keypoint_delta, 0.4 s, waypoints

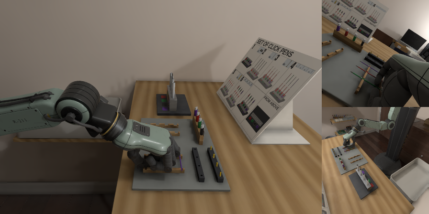R 6 393 459, 19 98 12, 98 -19 1, 4, tips 22 40 129, 24 73 130, 8 52 90, -13 48 80. Camera 1225, 1 43 90, 100 -3 0

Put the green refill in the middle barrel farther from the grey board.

R500500500505499500496500500t500505500i500494500m500500500r500500500
